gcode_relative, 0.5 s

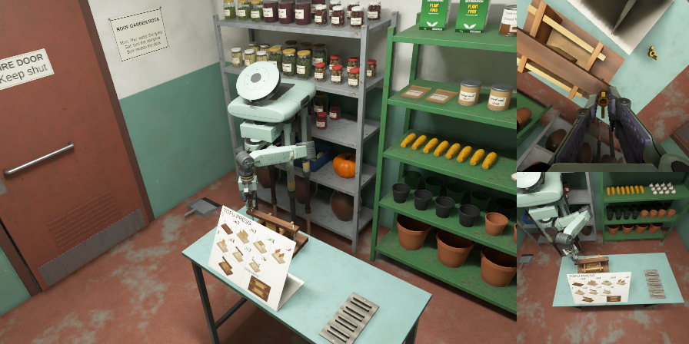R 604 170 989, 0 0 -100, 42 -91 0, 16. Base. Camera 1846 1038 2105, -71 -46 -53, -49 87 -10

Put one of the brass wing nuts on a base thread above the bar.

G91 G1 X-0.4 Y0.3 Z-16.5 A0.0 B0.0 C0.0 S0.0
